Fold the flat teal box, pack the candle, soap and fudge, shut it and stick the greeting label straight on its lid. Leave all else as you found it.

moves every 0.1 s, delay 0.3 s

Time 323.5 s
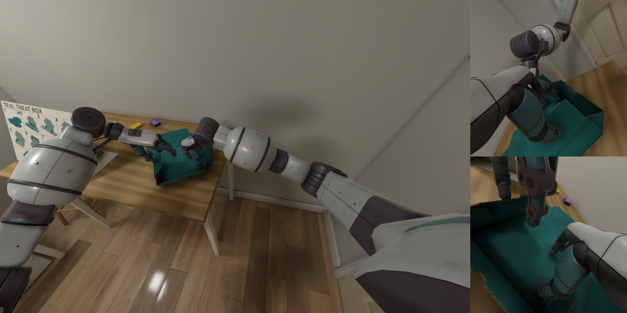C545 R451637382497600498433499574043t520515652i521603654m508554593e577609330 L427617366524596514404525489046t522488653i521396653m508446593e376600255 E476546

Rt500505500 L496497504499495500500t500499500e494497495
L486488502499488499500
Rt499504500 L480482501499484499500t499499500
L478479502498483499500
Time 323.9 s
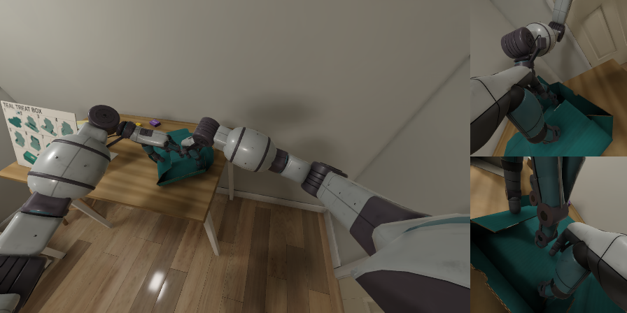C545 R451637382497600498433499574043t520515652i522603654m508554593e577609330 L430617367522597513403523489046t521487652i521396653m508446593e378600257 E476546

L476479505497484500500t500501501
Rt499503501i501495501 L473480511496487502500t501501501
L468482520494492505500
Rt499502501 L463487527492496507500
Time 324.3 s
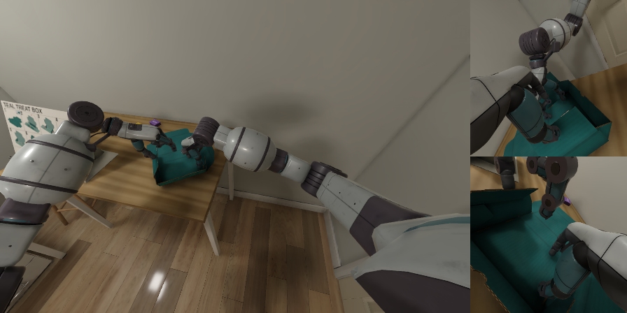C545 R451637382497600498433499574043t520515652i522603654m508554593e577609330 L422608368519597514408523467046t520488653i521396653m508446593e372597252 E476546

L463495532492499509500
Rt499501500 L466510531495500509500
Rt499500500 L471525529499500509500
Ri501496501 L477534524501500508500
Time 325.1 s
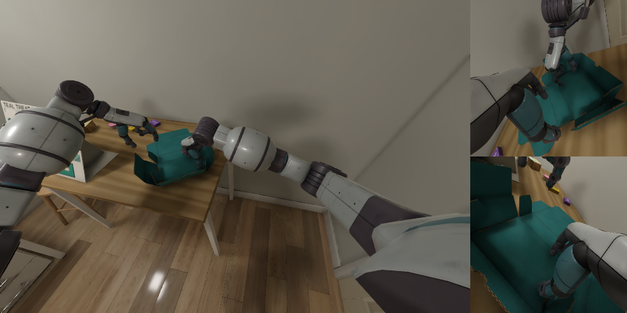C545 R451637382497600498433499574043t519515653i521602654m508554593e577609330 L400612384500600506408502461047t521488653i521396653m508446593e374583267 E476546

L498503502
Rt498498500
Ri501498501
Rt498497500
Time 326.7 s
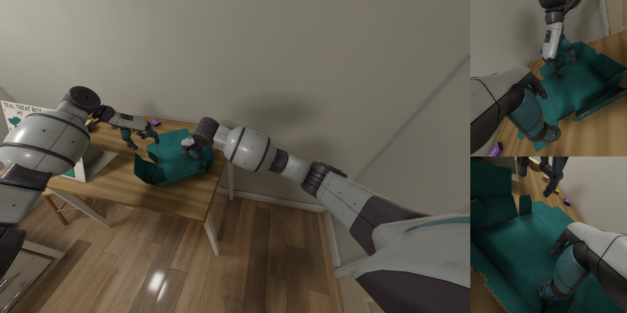C545 R451637382497600498433499574043t519515652i521603654m508554593e577609330 L399619386497600507408500460047t521488653i521396653m508446593e375584268 E476546

Rt498494500 L499529503
Ri501502501 L500520503
hold
hold
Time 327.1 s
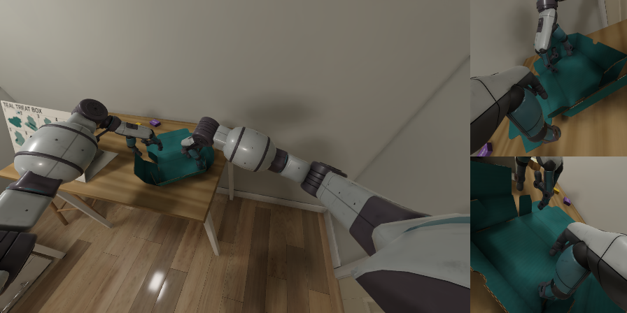C545 R451637382497600498433499574043t519514652i521603654m508554593e577609330 L399630386498600507408501461047t521488653i521396653m508446593e377588267 E476546

Rt498494500i501503501
hold
Lt497486500i504507501
Rt498493500 Lt496488501i504504502
Ri501504501 Lt498483499i504509500
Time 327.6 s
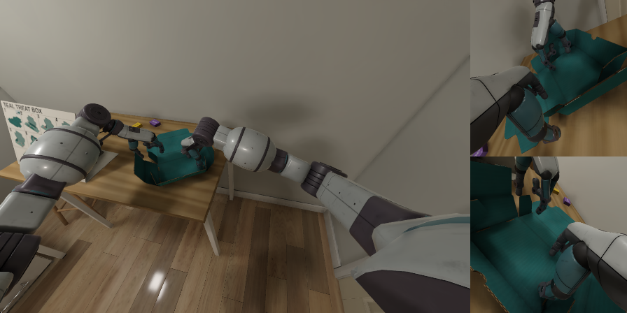C545 R451638382497600498433499574044t519514652i521603654m508554593e577609330 L399631386498600507408501461047t521488653i521396653m508446593e378589267 E476546

Lt502481497i504510500
Lt503481496i504510499
Lt503482495i503510499
Ri501505501 Lt503482494i502510499
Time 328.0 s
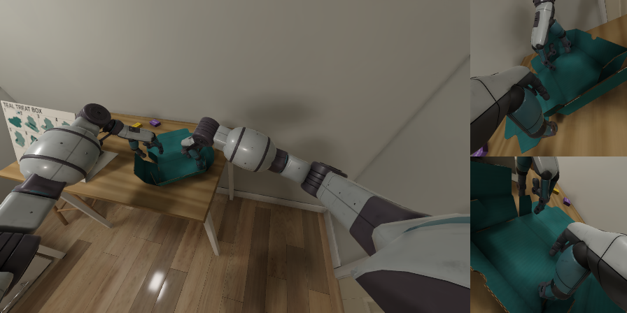C545 R451637382496600498433499574044t519514652i521602654m508554593e577609330 L399631386498600507408501461027t518472653i526404654m508446593e378589267 E476546

Lt504483493i502510498
Rt498492500 Lt504483492i502509498
Ri501506500 Lt504484491i501509497
Lt503485491i501509497
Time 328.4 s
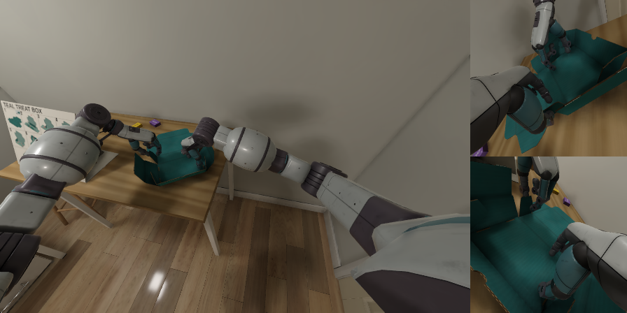C545 R451637382496600499433499574043t519514652i521602654m508554593e577610330 L399631386498600507408501461000t523445645i530419653m508446593e378589267 E476546

Lt503486491
Li501509497
L498503502
Rt498491501
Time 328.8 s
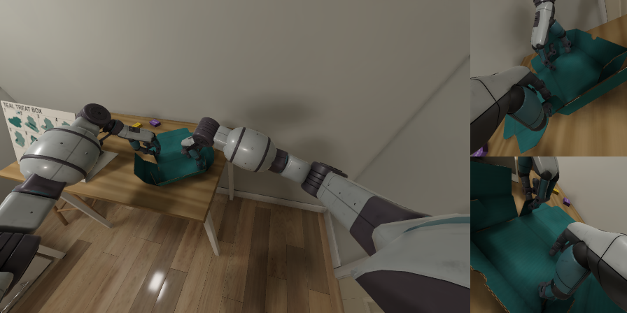C545 R451637382496600498433499574043t520515652i522603654m508554593e577609330 L399631386498600507408501461000t525437641i532421652m508446593e378589267 E476546

Ri501506501 L499503502i499509497
L502502502499501501500
Ri500507500 L505500501
L507498499500499501500
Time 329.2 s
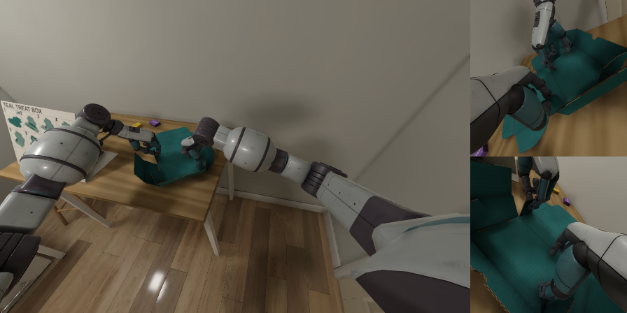C545 R451637382497600498433499574043t520515653i522603654m508554593e577609330 L399631386498600507408501461000t527436640i534420652m508446593e378589267 E476546

Rt497490500 L509497497501497501500
L510497495501495501500
Ri500508501 L510497493501494501500
L509497492502493500500
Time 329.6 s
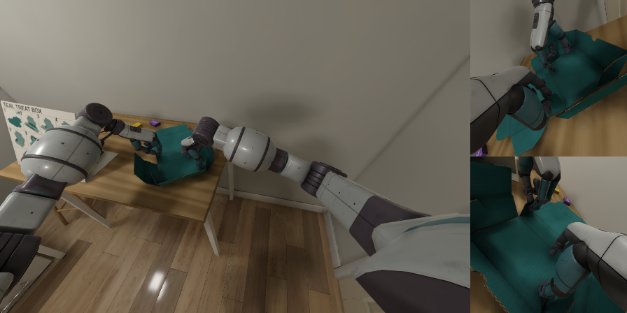C545 R451637382497600498433500574043t520515653i521603654m508554593e576609330 L401631385496600507408500460000t527434639i534419652m508446593e377590265 E476546

Rt498489499 L509495491502492500500e489505481
Rt498491499 L508497490502493500500
Ri501509500 L506499489502495500500
Rt499496500 L505504488501497500500
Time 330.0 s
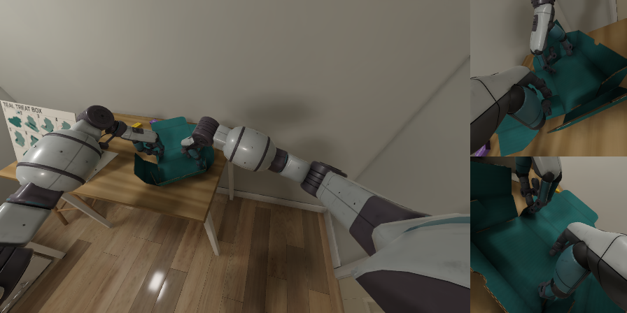C545 R451637382497600498433500574046t519512653i521603654m508554593e577609330 L405629382494599510412499452000t526434639i534420652m508446593e374593258 E476546

Rt499498500 L504505488501499500500
Rt499499500 L503507489501500501500
Rt498500500 L502509489501501501500
Rt498501500 L502511489501503501500
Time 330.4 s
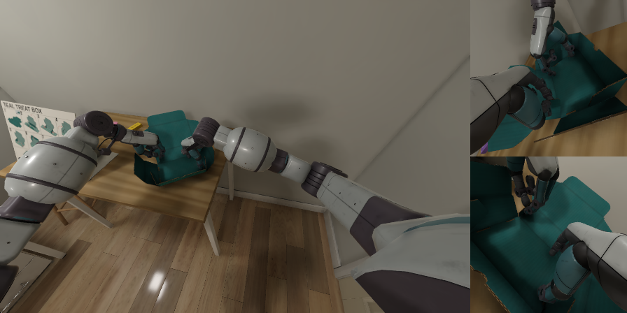C545 R451637382497600498433499574050t518509652i521603654m508554593e577609330 L407629376491599513416500445000t526433638i534419653m508446593e370596251 E476546

Rt498501500 L501512489501504500500
Rt498502500 L500513490500504500500
L500514491500505501500
Rt499503501 L500513494
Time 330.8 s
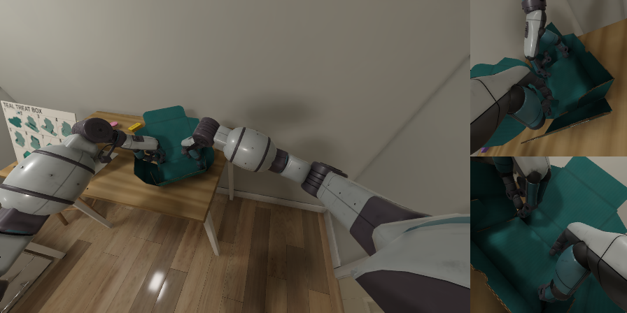C545 R451638382497600498433499574049t518510652i521604654m508554593e577610330 L407630372490598516415500447000t527433638i534418653m508446593e368598245 E476546

L500513496499503501500
Rt499504501 L500511499
Rt499504500i500506501 L499510501
Rt499504500
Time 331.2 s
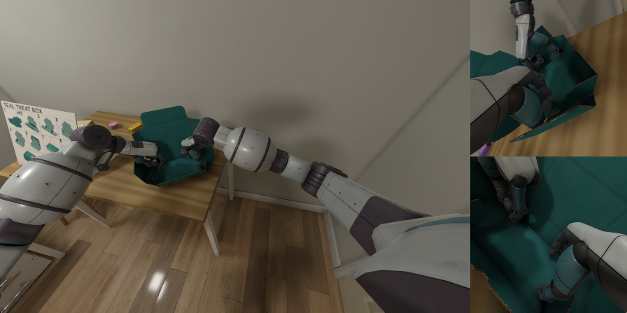C545 R451638382497600498433499574049t518510652i521605654m508554593e577609330 L408633369490598518413500450000t527433638i534417653m508446593e367599242 E476546

Rt499505500
Ri501505501
hold
Rt500506500
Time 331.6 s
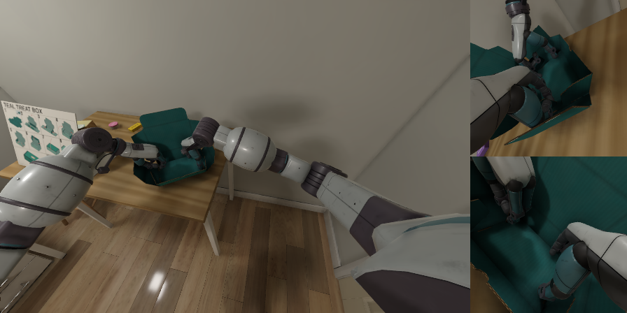C545 R451637382497600498433499574048t518511653i521605654m508554593e577610330 L408635368490598519413500451000t528433638i534416653m508446593e367600242 E476546

R500518501i501504500 L499508502
R500506501 L499510502
R503490500498501498500t502504500i501502500 L499512501
R507471498498502501500t503503500i500495500m500500499 L499512501
R513456495500504504500t503505500i500489500m500499496e514487505 L499511499i500508498
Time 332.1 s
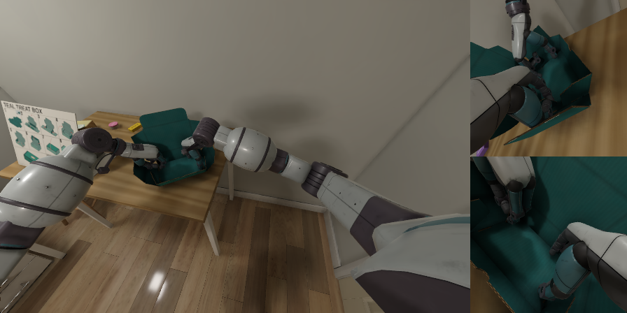C545 R452637381498600497433500574045t518515653i522607655m508554593e577609329 L408635367490598519413500452000t528433637i534416653m508446592e368600241 E476546

R520453491501506506500t502509500i501486500 L499511499
R526458491501507508500t501495500i500502499m500500502
R530462491501508511500m500501503 Li499508498
R535471494500507513500t500491500
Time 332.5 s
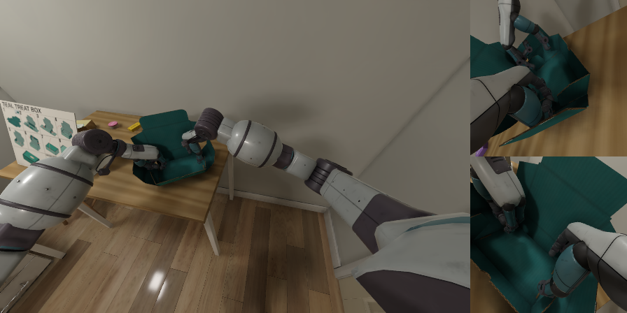C545 R457623379492600499437496578034t521520653i522597655m508554590e583606331 L408636367490598519412501452000t528433638i534416653m508445592e368600240 E476546

R541484497500507515500 Li499507498
R546496501500506516500e564500465
R549502502500506517500e568497459
R548504502500505518500
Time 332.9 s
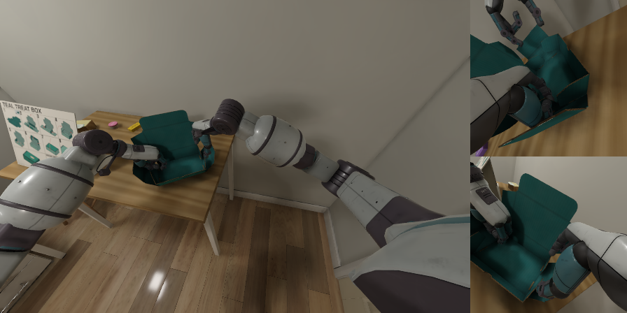C545 R470610376475597502447485583046t522513653i522604654m508554593e600606324 L408636367490598519412501452000t528432638i534415653m508445592e368600240 E476546

R546507501500505518500
R538515501500504515500
R523532500500503511500
R508543498500502507500
